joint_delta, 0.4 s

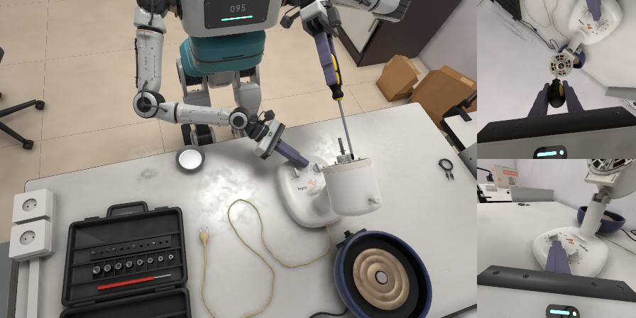R joints 46 18 -69 95 -165 32 36, 572 127 58, 64 70 -33, 74 -67 1, 0. L joints 105 38 -69 128 -129 101 123, 516 130 378, 91 0 -40, -28 72 -64, 33. Torso joints 246. Camera 903 -253 845, -44 19 -88, 28 96 7

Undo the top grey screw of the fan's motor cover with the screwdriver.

R506499487487519514497500 L589520408497543439035467 T499
